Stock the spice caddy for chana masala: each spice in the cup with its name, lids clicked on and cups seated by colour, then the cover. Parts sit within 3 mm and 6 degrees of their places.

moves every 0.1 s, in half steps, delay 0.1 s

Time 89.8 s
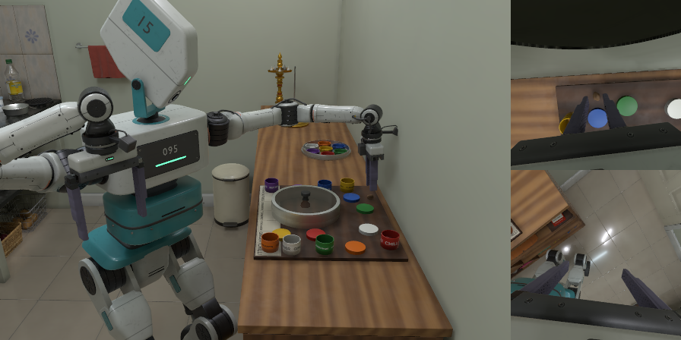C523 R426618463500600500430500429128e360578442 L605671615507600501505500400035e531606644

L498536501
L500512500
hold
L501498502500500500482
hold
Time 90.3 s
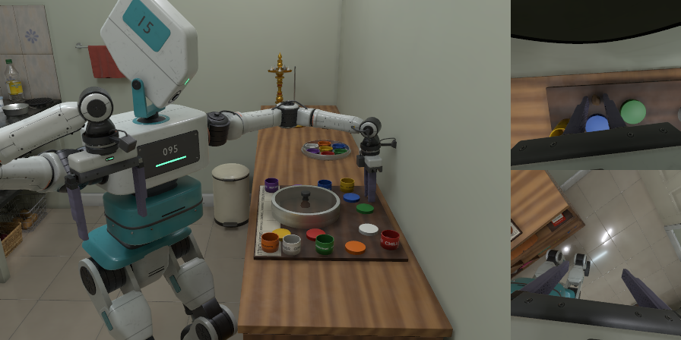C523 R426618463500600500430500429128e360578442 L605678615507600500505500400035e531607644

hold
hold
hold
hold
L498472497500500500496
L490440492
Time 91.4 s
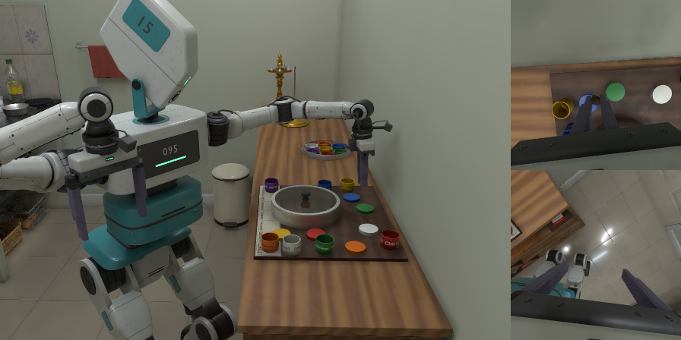C523 R426618463500600500430500429128e360578442 L593660607508600501505500400019e527604649

L487500491
hold
hold
hold
B500500494
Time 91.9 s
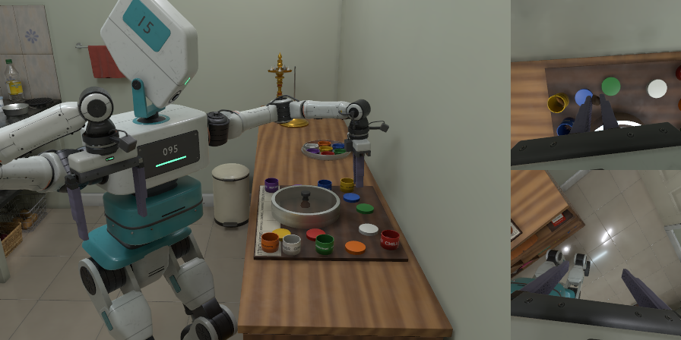C523 R426618463500600500430500429128e360578442 L592660606507600500505500400019e527604649

B500500484
B500500472
L499500498 B500500460
R497500499 L501500497 B500500450
B500500442
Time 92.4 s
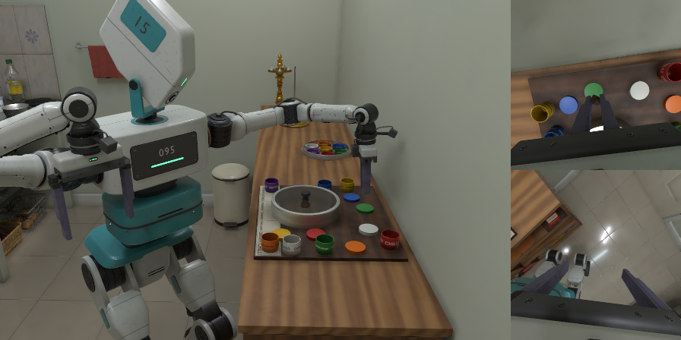C523 R414618463500600500422500437128e346578450 L596660585507600499493500400019e536604636

L499498498 B500500435
L499498498 B500500429
B500500425
L501500497 B500500423
B500500422
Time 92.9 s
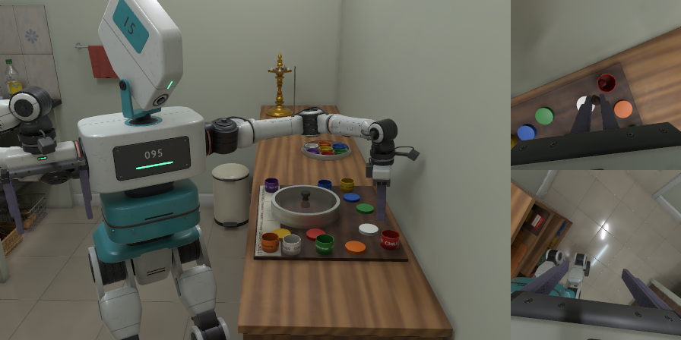C523 R391618467500600500409500458128e323578468 L596660541507600498470500405019e549604609

B500500424
B500500428
B500500433
L501500502 B500500440
B500500448
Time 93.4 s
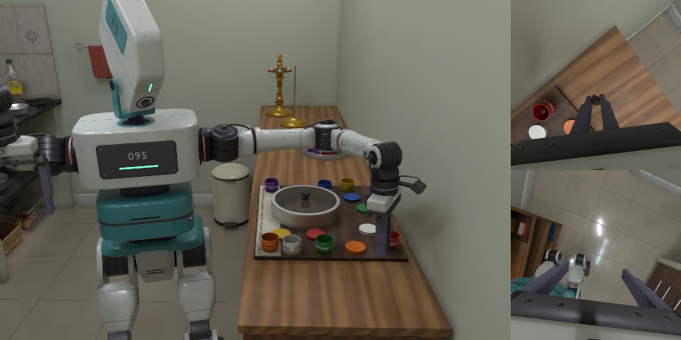C523 R366618478500600500401500484128e301579498 L583660494506600496445500416019e557604571

B500500458
L501500502 B500500468
B500500480
R502500499 L501500502 B499500491
L502500503 B496500499
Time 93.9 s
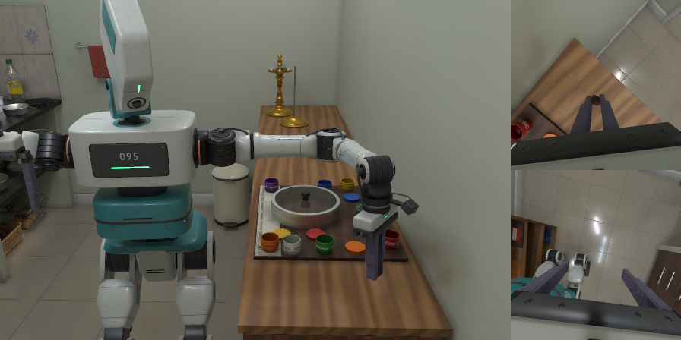C523 R355618485500600500400500497128e293579516 L573660474506600495435500424019e557604551

B488500501
B479500500
B469500499
B461500500
B454500500
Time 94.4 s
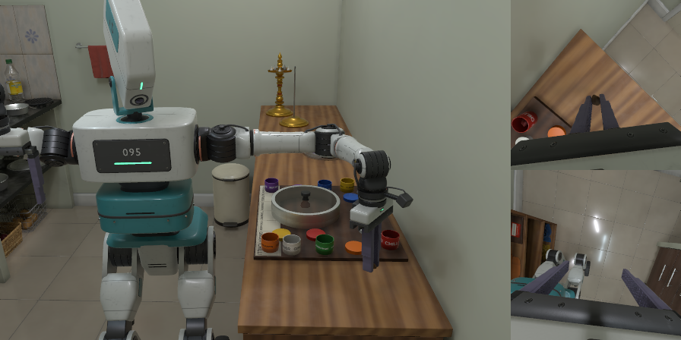C523 R355618498500600500400500497128e292578529 L573660487506600495435500424019e556604564

B447500500
B441500499
B437500499
B434500500
B432500500
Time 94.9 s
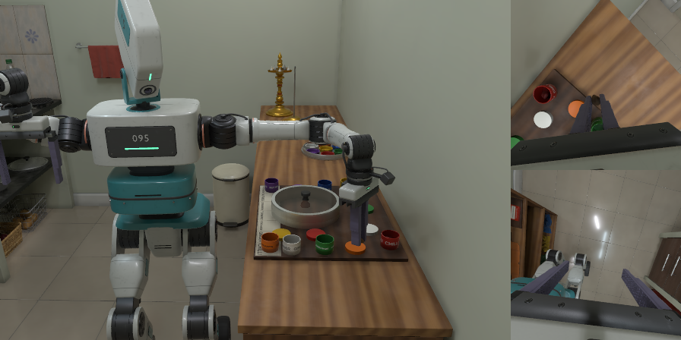C523 R354618530500600500400500497128e291578561 L572660519506600495435500424019e555604596

B431500500
B431500499
B432500499
B435500500
B440500500
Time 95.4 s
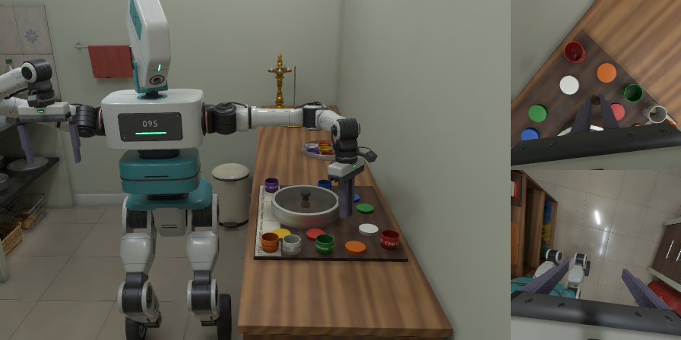C523 R353618568500600500400500497128e290578599 L571660557506600495435500424019e554604633

L499502498 B445500500
B451500499
B458500500
B466500500
B474500500
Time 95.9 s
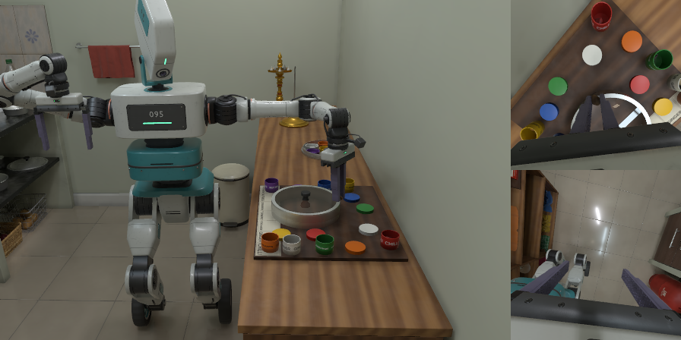C523 R352618593500600500400500497128e289578624 L570660582506600495435500424019e553604658

B483500500
hold
B499500506
B501500520
R502500499 L501500502 B500500536
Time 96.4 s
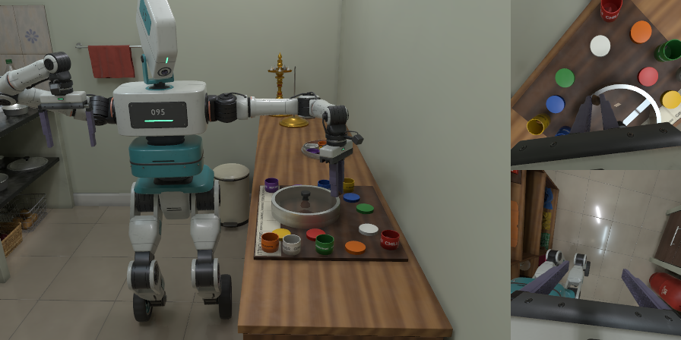C523 R353618596500600500400500494128e290578625 L571660590506600496436500423019e553604666

L502500503 B499500551
L502500503 B499500561
B500500567
R503500501 L501500502500498500500 B500500568
B500500565
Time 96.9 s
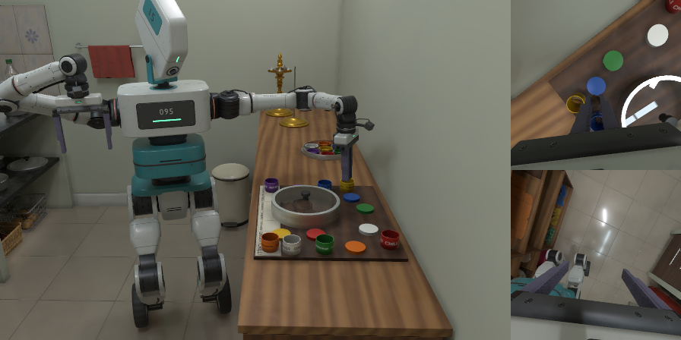C523 R371618585500600500403500475128e301578604 L586660624507600496453500411019e552604691

B500500558
B500500547
R497500499 L499500498 B500500532
L498500497 B500500516
R497500499 L499500494
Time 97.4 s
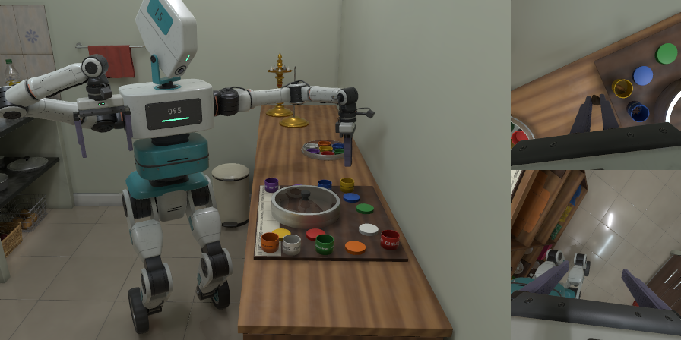C523 R388618579500600500409500458128e318578582 L592660655507600497471500404019e546604719

hold
hold
L501500502500502500500
hold
hold
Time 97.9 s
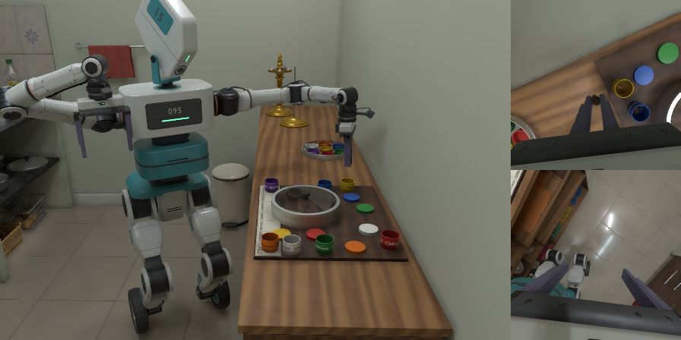C523 R387618579500600500409500458128e317578583 L592660654507600498470500405019e546604718

L486500497
L471500492
L455500488501500502500
L438500484
L422500480500500504500
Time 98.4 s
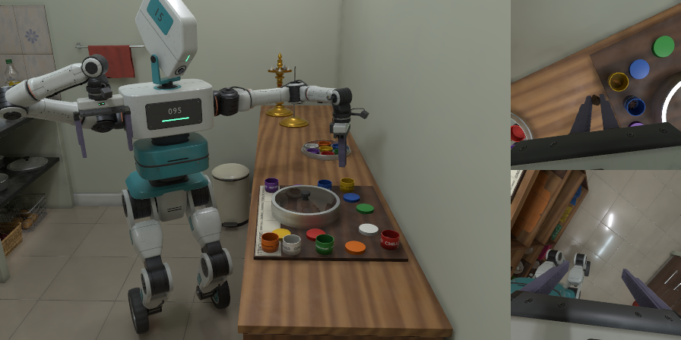C523 R387618579500600500409500458128e317578583 L583660652507600498470501405019e545603720

L407500476
L397500475500500504500
L393500472
L390500472500500504500
L390502472501500506500
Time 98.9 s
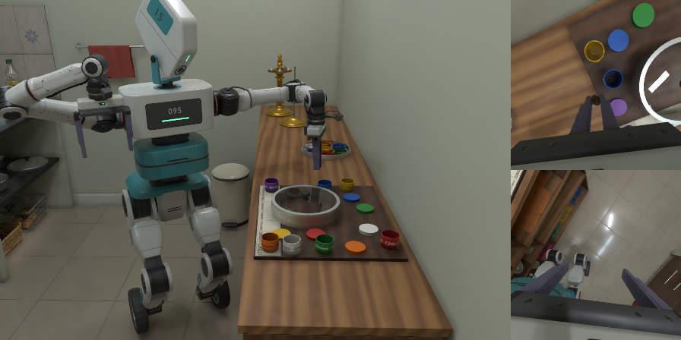C523 R387618579500600500409500458128e317578583 L555660645505600499470500405019e545603720

L391502473
L392500471500500504500
L392502471500500504500
L396508473501502506500
L419522480e514508451
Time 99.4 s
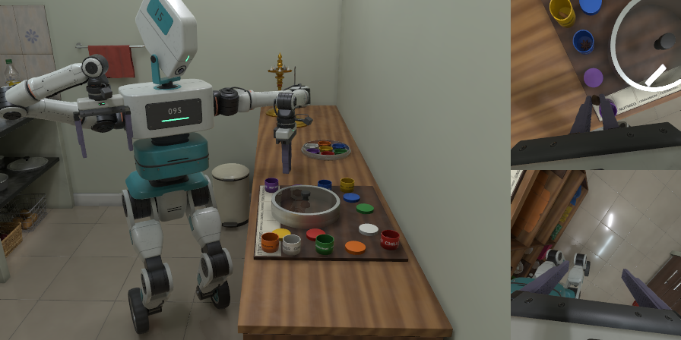C523 R387618579500600500409500458128e317578583 L526661638502600500470500405019e550607708

L446530484500500504500
L473522491
hold
hold
L501500502
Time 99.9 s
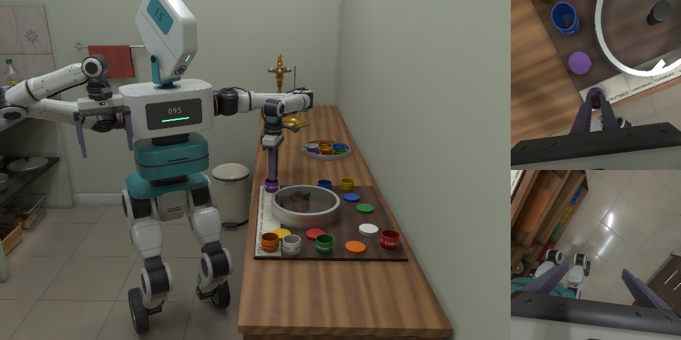C523 R387618579500600500409500458128e317578583 L518665636500600500470500405019e551607703

L498502501
L492506503
L489510505500500500510
L492508503500500500508
hold
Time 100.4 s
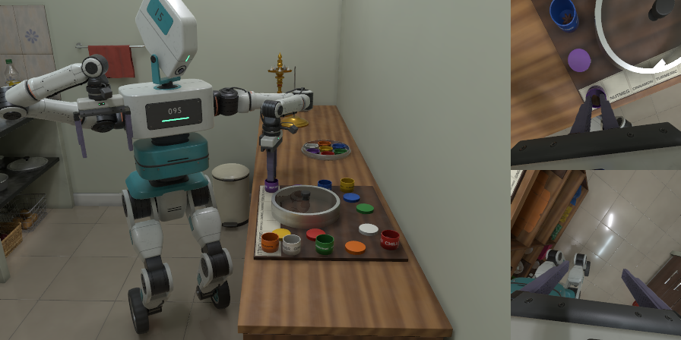C523 R387618579500600500409500458128e317578583 L517667637500600500470500405019e551608703

hold
hold
hold
hold
hold
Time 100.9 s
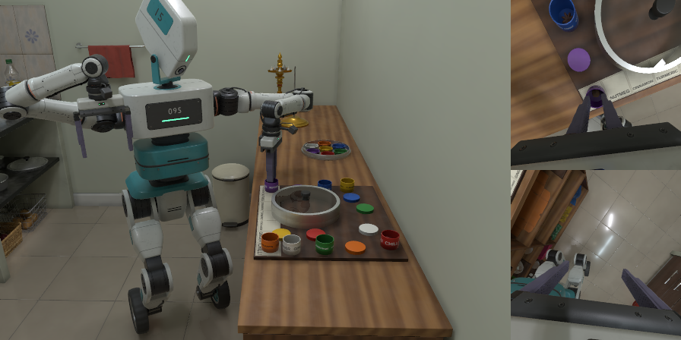C523 R387618579500600500409500458128e317578583 L517667636500600500470500405027e551608703

hold
hold
L502500499
hold
hold
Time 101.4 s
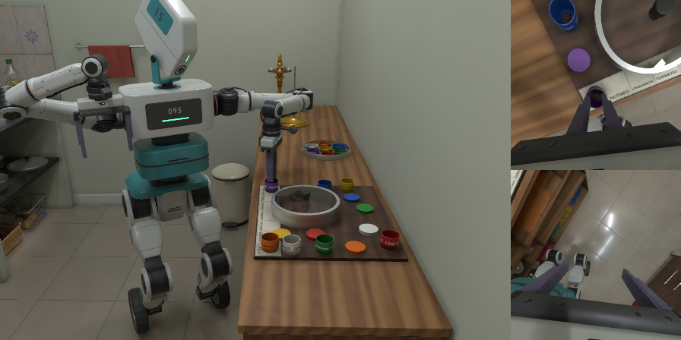C523 R387618579500600500409500458128e317578583 L517667636500600500470500405027e551608703

hold
L500482481500490500540
L502466458499480498540
L504472427499474498540
L504486401500468500540
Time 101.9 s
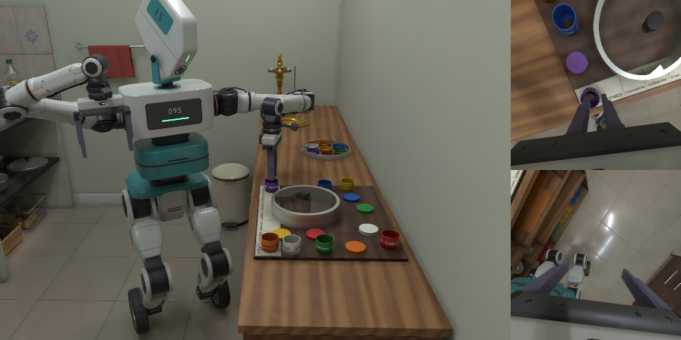C523 R387618579500600500409500458128e317578583 L517662628500600500482500402031e552609693

L506496388500466500540
L507500387500464500500
L507500390499464498500e483502405
L506500388497464499500e476496409
L507500387497466499500e470498410
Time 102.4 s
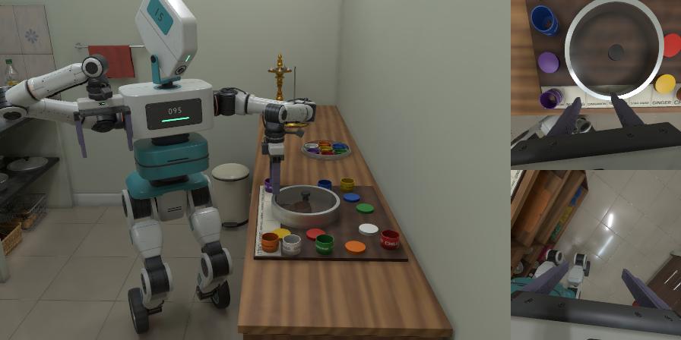C523 R387618579500600500409500458128e317578583 L519661597500600501515501401071e548610664

L507502387499466498500e463496410
L507502387499464498500
L507500387496464498500
L509500386496466498500
L509502390496466498500
